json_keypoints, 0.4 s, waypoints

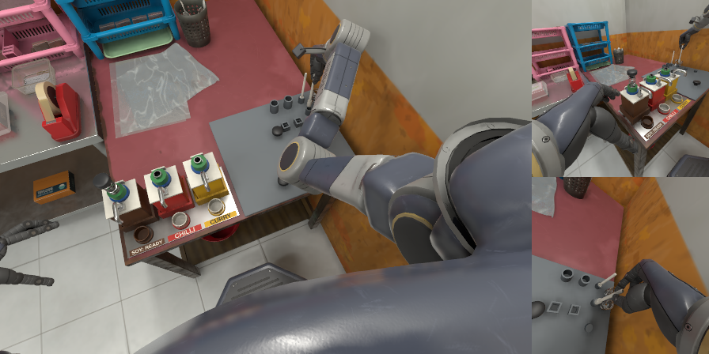R 616 -393 176, 0 1 -100, 97 -25 0, 0, tips 15 36 124, 17 54 125, 6 43 67, -9 41 59, -21 40 54. L 350 373 192, 4 -61 -79, -92 28 -26, 96, tips 15 12 123, 21 -106 124, 4 -106 125, -13 -107 122, -28 -104 102. Base. Head -22 64. Camera 91 -23 763, 40 -16 -90, -37 -93 0
{"right": {"points": [616.1, -393.3, 296.4, 606.7, -390.2, 176.4, 626.1, -395.1, 176.4], "thumb": [15.3, 36.0, 123.9], "index": [17.1, 53.9, 125.3], "middle": [6.4, 43.4, 66.7], "ring": [-9.5, 40.6, 58.9], "little": [-20.9, 39.7, 53.6]}, "left": {"points": [345.2, 446.4, 286.8, 296.1, 389.7, 176.6, 403.1, 356.7, 206.9], "thumb": [15.1, 12.0, 123.1], "index": [21.1, -105.7, 124.2], "middle": [4.0, -106.2, 125.3], "ring": [-12.5, -106.9, 121.5], "little": [-28.1, -104.4, 102.2]}, "base": [0.0, 0.0, 0.000], "head": [-0.377, 1.118]}

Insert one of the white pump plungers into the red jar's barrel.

{"right": {"points": [598.3, -324.0, 327.3, 587.9, -321.4, 207.3, 607.5, -325.0, 207.2], "thumb": [17.0, 46.3, 120.4], "index": [18.5, 43.3, 121.2], "middle": [6.4, 44.4, 63.2], "ring": [-10.4, 42.3, 56.5], "little": [-21.0, 40.8, 51.6]}, "left": {"points": [345.0, 446.9, 286.6, 295.9, 390.2, 176.5, 402.9, 357.2, 206.8]}}
